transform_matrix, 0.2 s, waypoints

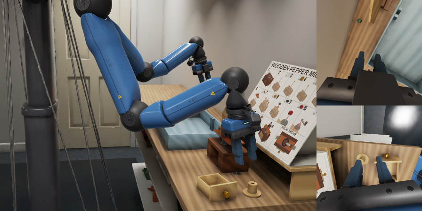R 501 -452 144, 21 -5 -98, -95 -24 -19, 34. L 649 365 201, 29 -7 -96, -94 -24 -26, 25. Base. Camera 89 -1298 505, 18 96 -23, 98 -18 2
right matrix: 0.228 -0.952 0.206 0.501 -0.969 -0.243 -0.050 -0.452 0.098 -0.188 -0.977 0.144; gripper: 0.034
left matrix: 0.208 -0.935 0.287 0.649 -0.968 -0.238 -0.073 0.365 0.137 -0.262 -0.955 0.201; gripper: 0.025
base: 0.000 0.000 0.000

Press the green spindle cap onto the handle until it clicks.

right matrix: 0.228 -0.951 0.207 0.500 -0.969 -0.243 -0.049 -0.453 0.097 -0.190 -0.977 0.144
left matrix: 0.208 -0.935 0.288 0.648 -0.969 -0.238 -0.072 0.363 0.136 -0.263 -0.955 0.202
base: 0.020 0.046 0.001
